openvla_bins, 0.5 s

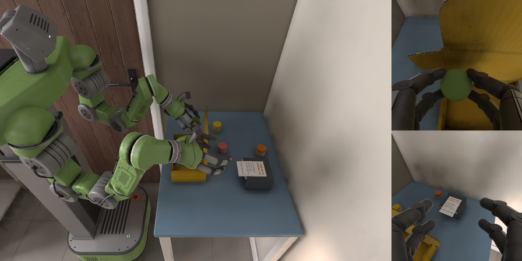R 66 67 687, 79 8 61, 43 64 -63, 70, tips 18 -43 147, 18 43 147, -18 43 147, -18 -43 147. L -5 -36 977, 67 51 54, 5 70 -71, 26, tips 18 20 146, 18 -22 145, -18 -25 146, -18 24 146. Base. Camera 852, 2 -71 -70

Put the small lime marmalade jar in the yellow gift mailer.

128 128 128 128 128 128 141 128 128 128 128 128 128 128 128 128 128 128 128 132 182 147 129 127 126 23 128 128 128 128 128 128 128 128 128 128 128 128 128 128 128
